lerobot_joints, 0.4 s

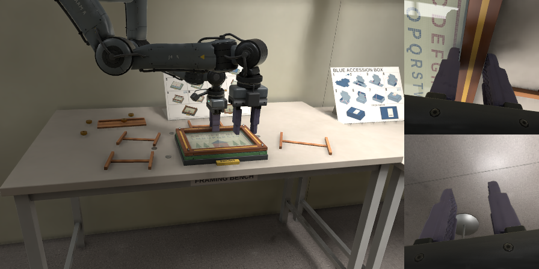R joints 25 -5 -21 73 33 -99 48, 550 -120 178, 0 0 -100, 86 50 0, 40. L joints -8 -1 -12 92 29 -84 13, 375 199 51, 1 1 -100, -50 86 0, 30. Torso joints 638. Base. Camera 680 -946 485, -28 89 -37, 95 31 3
{"right_j1.pos": 25.0, "right_j2.pos": -4.6, "right_j3.pos": -21.0, "right_j4.pos": 72.6, "right_j5.pos": 32.6, "right_j6.pos": -99.0, "right_j7.pos": 48.4, "right_grip.pos": 43, "left_j1.pos": -7.5, "left_j2.pos": -0.9, "left_j3.pos": -12.1, "left_j4.pos": 92.4, "left_j5.pos": 29.4, "left_j6.pos": -84.0, "left_j7.pos": 12.8, "left_grip.pos": 32, "t1.pos": 638.4, "forward.pos": 0.0, "left.pos": 0.0, "turn_left.pos": 0.0}

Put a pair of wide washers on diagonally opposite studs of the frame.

{"right_j1.pos": 23.4, "right_j2.pos": -4.2, "right_j3.pos": -22.1, "right_j4.pos": 74.6, "right_j5.pos": 33.2, "right_j6.pos": -99.4, "right_j7.pos": 48.8, "right_grip.pos": 46, "left_j1.pos": -7.8, "left_j2.pos": -0.4, "left_j3.pos": -12.5, "left_j4.pos": 93.5, "left_j5.pos": 29.7, "left_j6.pos": -85.0, "left_j7.pos": 12.9, "left_grip.pos": 43, "t1.pos": 638.4, "forward.pos": 0.0, "left.pos": -0.1, "turn_left.pos": 0.0}
